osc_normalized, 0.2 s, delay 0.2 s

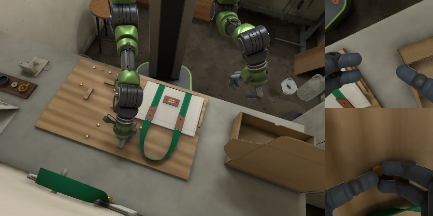R 655 -149 18, 0 0 -100, -97 26 0, 0, tips 0 -9 129, 12 11 131, -12 5 128. L 468 295 141, 0 0 -100, 70 71 0, 41, tips 0 30 130, 12 -28 131, -12 -28 131. Base. Camera 913 -41 800, -46 3 -89, -6 100 7

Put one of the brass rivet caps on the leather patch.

[-0.092, 0.075, 0.149, 0.000, 0.000, 0.000, 1.00, 0.000, 0.000, 0.000, 0.000, 0.000, 0.000, 0.000, 0.000, 0.000, 0.000, 0.000, 0.000, 0.000, 0.000, 0.000, 0.35, 0.000, 0.000, 0.000, 0.000, 0.000, 0.000, 0.000, 0.000, 0.000, 0.000, 0.000, 0.000]
